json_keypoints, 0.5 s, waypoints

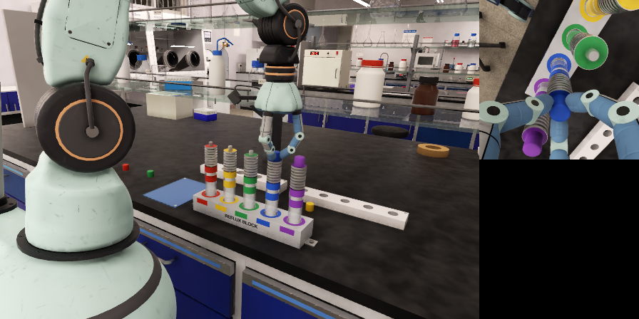R 308 -134 1006, 1 0 -100, 100 -2 1, 14, tips 0 -15 145, 14 8 145, -13 7 144. Base. Camera -284 -437 1205, 79 53 -31, 56 -83 2
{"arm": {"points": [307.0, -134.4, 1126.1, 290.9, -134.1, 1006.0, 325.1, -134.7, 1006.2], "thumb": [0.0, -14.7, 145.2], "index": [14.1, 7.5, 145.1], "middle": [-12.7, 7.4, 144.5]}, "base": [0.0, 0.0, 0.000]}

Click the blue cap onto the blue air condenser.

{"arm": {"points": [308.4, -135.0, 1128.8, 297.9, -134.2, 1008.8, 317.9, -134.6, 1008.7], "thumb": [0.0, -5.0, 141.1], "index": [1.4, 0.0, 138.3], "middle": [-2.5, 1.2, 138.8]}, "base": [-0.2, 0.1, 0.000]}
